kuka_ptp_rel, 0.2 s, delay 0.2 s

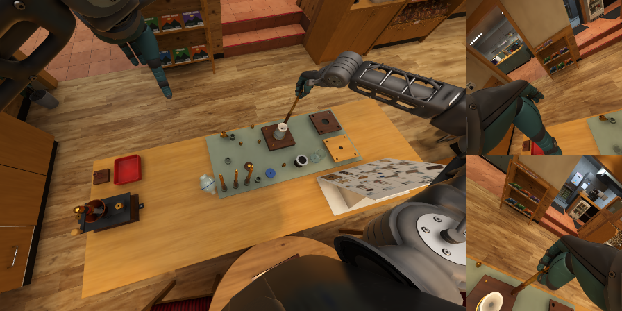R joints 71 93 -81 108 62 -53 48, 496 -543 272, -1 1 -100, 92 -39 -1, 3, tips 15 37 124, 24 55 125, 6 55 126, -10 44 55. L joints 111 14 -78 89 74 -98 72, 532 -39 564, 0 0 -100, -100 0 0, 96, tips 15 12 123, 21 -106 124, 4 -106 125, -13 -107 122. Torso joints 493. Head -31 67. Camera 210 -30 793, 33 -20 -92, -52 -86 0

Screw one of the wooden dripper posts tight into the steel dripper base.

R: PTP_REL {A1 3.94, A2 -6.40, A3 -3.54, A4 -3.01, A5 -1.91, A6 -15.36, A7 19.89}
R: GRIP(0.0)
L: PTP_REL {A1 -0.33, A2 0.18, A3 -0.21, A4 0.50, A5 -0.22, A6 0.21, A7 0.33}
SET_torso({t1 4.1})
